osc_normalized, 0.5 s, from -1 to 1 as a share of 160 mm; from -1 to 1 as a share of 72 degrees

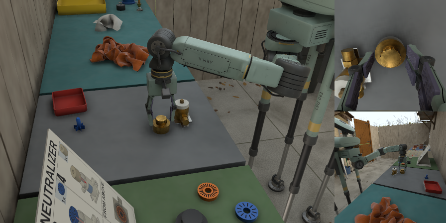R 747 40 899, 0 0 -100, 96 -29 0, 57. Base. Camera 1134 805 1484, -39 -74 -55, -89 46 2

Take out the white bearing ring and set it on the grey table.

[-0.243, -0.068, 0.306, -0.001, -0.001, -0.216, 0.06, 0.000, 0.000, 0.000]
